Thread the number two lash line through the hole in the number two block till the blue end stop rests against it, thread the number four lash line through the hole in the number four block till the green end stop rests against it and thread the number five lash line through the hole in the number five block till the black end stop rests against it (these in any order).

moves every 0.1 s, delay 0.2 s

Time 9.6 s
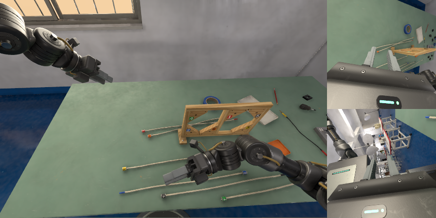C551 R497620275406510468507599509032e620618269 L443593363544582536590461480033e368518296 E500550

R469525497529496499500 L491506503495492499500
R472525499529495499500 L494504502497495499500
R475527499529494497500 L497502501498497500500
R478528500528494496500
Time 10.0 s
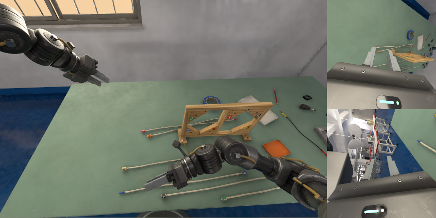C551 R483630274408523469505586550032e607624275 L438596364541585534591458496033e368521297 E500550

R480529502527494495500
R482530503526493495500
R485528504525493494500
R488527504524493493500
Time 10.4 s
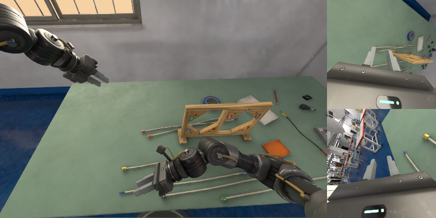C551 R473642275413541473503559581032e594627281 L438596365540585534591458499033e368521297 E500550

R490526505522493493500
R492524505519493493500
R494522506518494493500
R496520506516494494500
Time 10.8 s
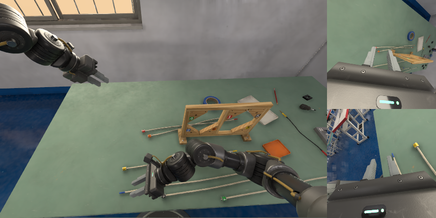C551 R468654277420557481497529596032e585628285 L438596365540585534591458498033e368521297 E500550

R497517505513495495500
R498514504511496495500
R498511503509497496500
R499507502506498498500
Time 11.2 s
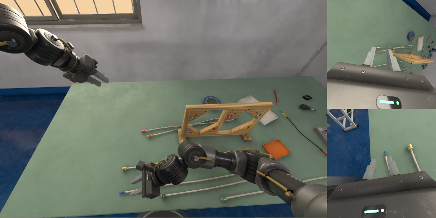C551 R466662279427567488491507599032e579628287 L438596365540585534591458498033e368521297 E500550

R499504501503499499500
hold
hold
hold
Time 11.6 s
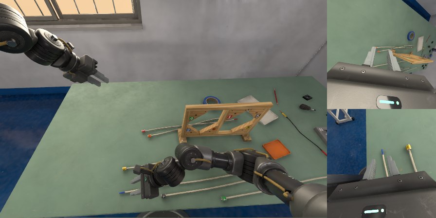C551 R466665280430570491488500599032e577628288 L438596365540585534591458498033e368521297 E500550

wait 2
R498505500500499500500
R496511500500499500493
R493518501
R492523501501499499496
R493523501
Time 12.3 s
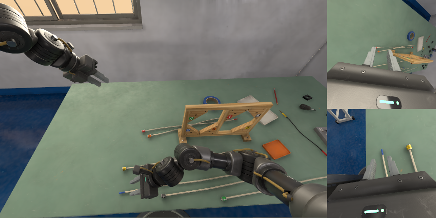C551 R465667280430570491487500599028e576628287 L438596365540585534591458498033e368521297 E500550

R496521501
R499517500
R500512499
R500507500
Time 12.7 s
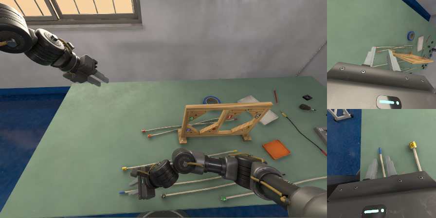C551 R462677281430571490486500599024e574631284 L438596365540585534591458498033e368521297 E500550

R500504500
hold
R500502500500500500500
hold
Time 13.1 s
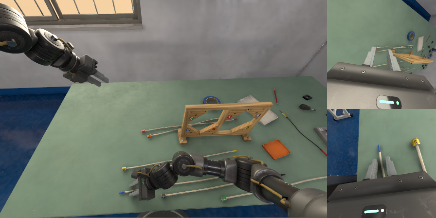C551 R462680280430571490486500599024e573632283 L438596365540585534591458498033e368521297 E500550

hold
R500501500500500500476
hold
hold
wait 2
